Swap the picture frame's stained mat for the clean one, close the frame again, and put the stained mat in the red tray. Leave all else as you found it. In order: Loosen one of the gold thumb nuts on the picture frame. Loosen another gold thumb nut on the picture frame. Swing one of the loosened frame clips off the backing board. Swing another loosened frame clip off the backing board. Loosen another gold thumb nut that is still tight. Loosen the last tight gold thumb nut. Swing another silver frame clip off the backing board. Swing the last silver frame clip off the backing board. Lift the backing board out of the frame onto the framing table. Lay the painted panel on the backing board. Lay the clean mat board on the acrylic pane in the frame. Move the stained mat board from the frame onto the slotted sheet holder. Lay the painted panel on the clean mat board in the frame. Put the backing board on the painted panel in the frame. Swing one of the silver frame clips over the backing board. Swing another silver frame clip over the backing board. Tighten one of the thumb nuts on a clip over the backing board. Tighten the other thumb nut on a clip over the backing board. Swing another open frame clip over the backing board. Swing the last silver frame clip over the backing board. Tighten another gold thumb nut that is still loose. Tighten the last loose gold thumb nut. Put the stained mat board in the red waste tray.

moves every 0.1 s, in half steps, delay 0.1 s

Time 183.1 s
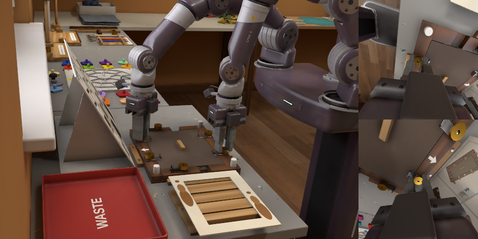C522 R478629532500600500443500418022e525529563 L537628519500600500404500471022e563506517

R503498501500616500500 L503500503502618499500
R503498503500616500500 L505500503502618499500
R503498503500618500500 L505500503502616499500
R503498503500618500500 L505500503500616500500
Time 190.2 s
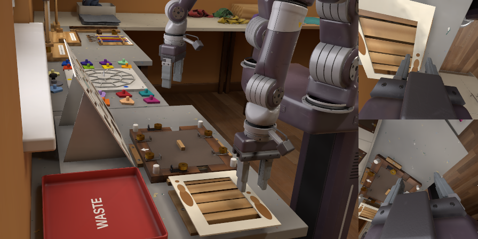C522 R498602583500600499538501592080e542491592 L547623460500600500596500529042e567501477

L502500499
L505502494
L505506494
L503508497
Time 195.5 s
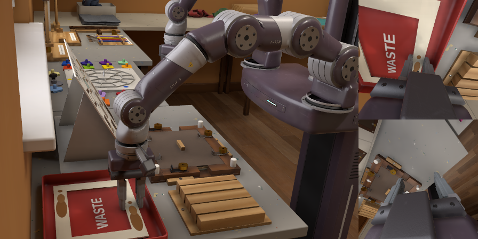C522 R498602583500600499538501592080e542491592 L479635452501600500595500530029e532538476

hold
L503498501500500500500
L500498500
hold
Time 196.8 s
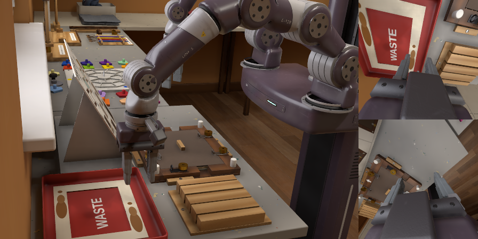C522 R498602583500600499538501592080e542491592 L485616454500600500596501530043e539521479

L597446528501500497500
L595462528
L584474526
L560484519
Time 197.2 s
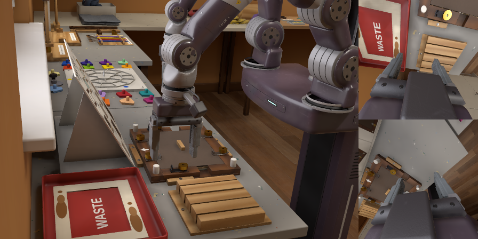C522 R498602583500600499538501592080e542491592 L504605460499600500595501530080e553503484

L537492511
L519498507
hold
hold
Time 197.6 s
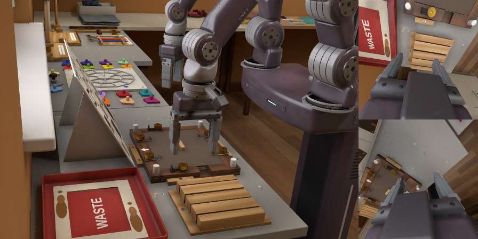C522 R498602583500600499538501592080e542491592 L513603462500600500595500530080e559499486

hold
hold
hold
L502498499
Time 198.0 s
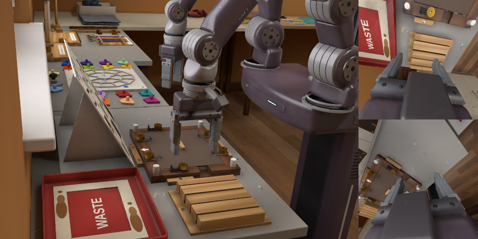C522 R498602583500600499538501592080e542491592 L513603462500600500595500530080e559499486

hold
hold
hold
hold
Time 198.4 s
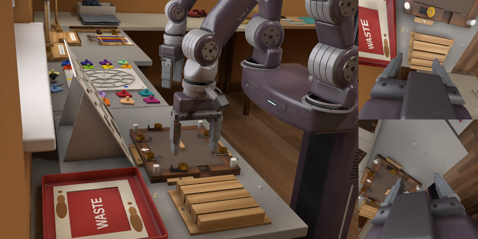C522 R498602583500600499538501592080e542491592 L513603462500600500595500530080e559499486

done
